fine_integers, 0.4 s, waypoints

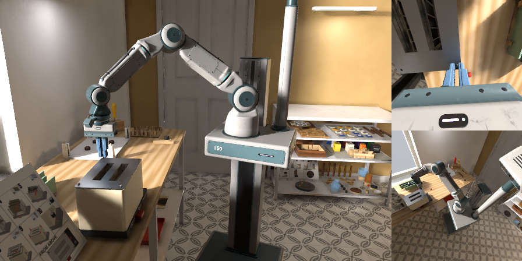R 451 -432 201, 0 0 -100, 32 -95 0, 8. Base. Camera 1325 303 623, -89 -36 -29, -38 92 1
45103,-43206,20071,-30971,-5122,23,773,0,0,0

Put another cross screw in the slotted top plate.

45100,-43212,19597,-30977,-5123,14,1873,2,-6,1
